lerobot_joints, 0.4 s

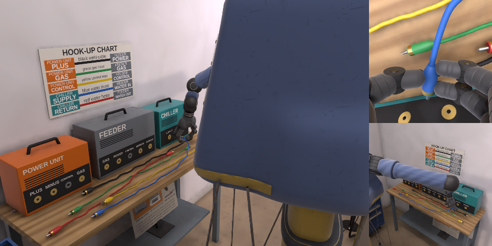R joints 49 87 -81 103 -46 -22 46, 560 -749 62, 24 -18 -95, 59 80 0, 11, tips 0 -18 158, 15 15 160, -15 16 160. Torso joints 871. Base. Camera -77 784 719, 36 -88 -31, -93 -38 -1
{"j1.pos": 48.8, "j2.pos": 86.8, "j3.pos": -81.3, "j4.pos": 102.6, "j5.pos": -46.4, "j6.pos": -22.3, "j7.pos": 46.2, "grip.pos": 7, "thumb_x.pos": 0.0, "thumb_y.pos": -18.1, "thumb_z.pos": 157.7, "index_x.pos": 15.2, "index_y.pos": 15.0, "index_z.pos": 159.7, "middle_x.pos": -15.2, "middle_y.pos": 15.8, "middle_z.pos": 160.0, "t1.pos": 870.8, "forward.pos": 0.0, "left.pos": 0.0, "turn_left.pos": 0.0}

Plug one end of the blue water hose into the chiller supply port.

{"j1.pos": 49.8, "j2.pos": 84.8, "j3.pos": -80.0, "j4.pos": 96.2, "j5.pos": -47.4, "j6.pos": -13.3, "j7.pos": 26.6, "grip.pos": 0, "thumb_x.pos": 0.0, "thumb_y.pos": -6.3, "thumb_z.pos": 150.7, "index_x.pos": 15.2, "index_y.pos": 4.1, "index_z.pos": 153.7, "middle_x.pos": -15.2, "middle_y.pos": 4.7, "middle_z.pos": 154.1, "t1.pos": 870.8, "forward.pos": 0.0, "left.pos": 0.0, "turn_left.pos": 0.0}
